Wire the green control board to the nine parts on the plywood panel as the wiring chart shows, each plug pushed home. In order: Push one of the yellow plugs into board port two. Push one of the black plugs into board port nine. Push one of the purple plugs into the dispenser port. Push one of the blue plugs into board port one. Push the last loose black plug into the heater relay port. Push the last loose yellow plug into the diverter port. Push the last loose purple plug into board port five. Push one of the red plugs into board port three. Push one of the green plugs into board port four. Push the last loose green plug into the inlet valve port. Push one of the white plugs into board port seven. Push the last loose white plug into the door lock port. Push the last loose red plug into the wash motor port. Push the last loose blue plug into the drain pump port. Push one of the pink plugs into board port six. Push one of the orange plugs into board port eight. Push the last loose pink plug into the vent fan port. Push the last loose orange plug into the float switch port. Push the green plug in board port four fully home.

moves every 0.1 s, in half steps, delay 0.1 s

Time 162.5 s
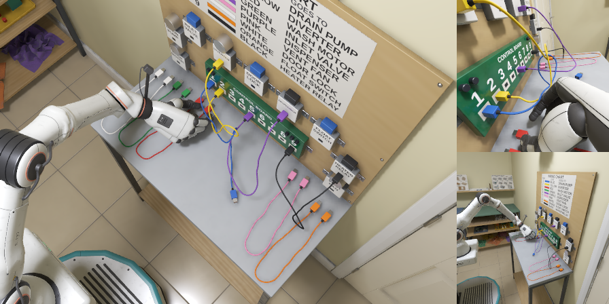C567 R474831424548571552571503429017t521540676i522594678m509562606r486557594l470555584e388719340

R501498496
hold
hold
R501498498
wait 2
R509506505500502500500
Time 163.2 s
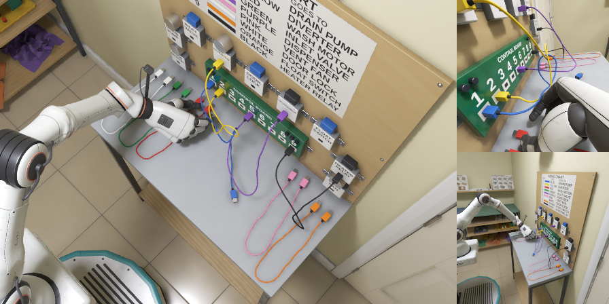C567 R475831424548571552571503429017t521540676i522594678m509562606r486557594l470555584e389720340

R515514512
R513518511500502500500
R505514504
R501514498
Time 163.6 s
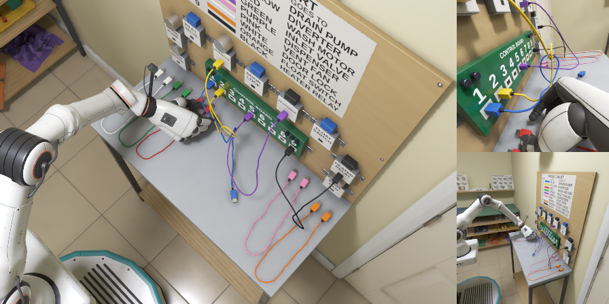C567 R477834426549571551570503428017t521540676i522594678m509562606r486557594l470555584e390723342

R499514497
R501508498
hold
hold
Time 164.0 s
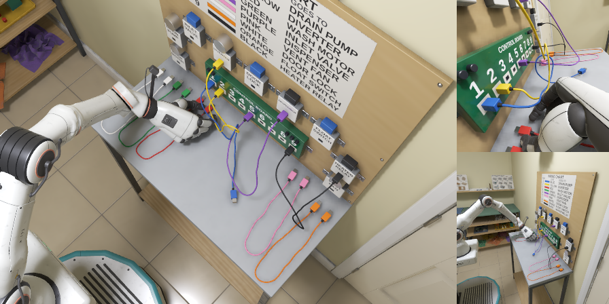C567 R477837426549571551570503428017t521540676i522594678m509562606r486557594l470555584e391725344

hold
Ri499500500
hold
hold
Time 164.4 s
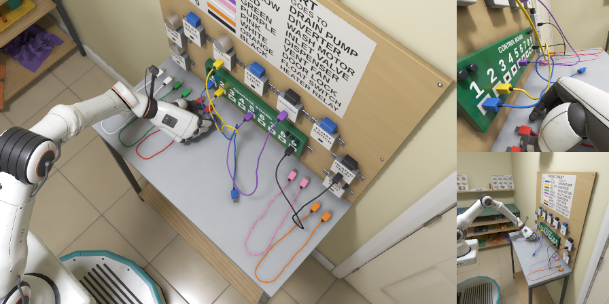C567 R477837426549571551570503428017t521540676i522594678m509562606r486557594l470555584e391725344

R499500497
Rt500501500i499499500
R496500500t500504500i500496500
R492502505
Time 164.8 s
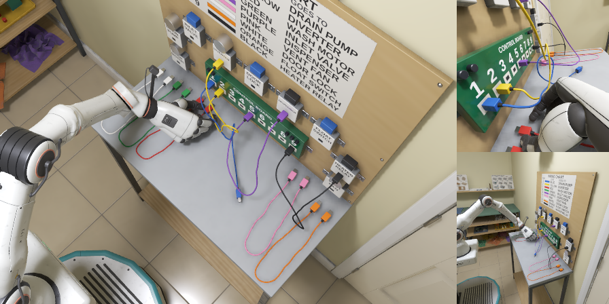C567 R477837426549571551570503428017t521540676i521594678m509562606r486557594l470555584e390725344

R493502506t500504500i500495500
Rt500504500i500495500
Ri500495500
Rt500503500i500495500
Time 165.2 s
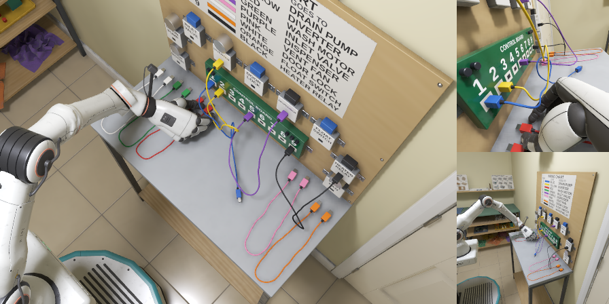C567 R476837427549571551570503428009t521545676i522589678m509562606r486557594l470555584e390726344

Rt500504500i501495500
Ri501494500
Rt500504500i501494500
Rt500504499i500494498m500500499r500500499
